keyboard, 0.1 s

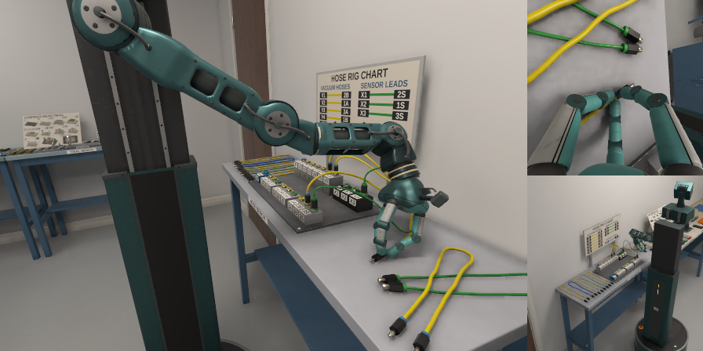R 240 333 498, -42 83 -36, -88 -26 40, 10, tips 0 -10 152, 16 9 153, -10 6 152. Base. Camera 1230, -2 30 95, 100 6 0

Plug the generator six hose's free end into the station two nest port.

> r2 w1 x10
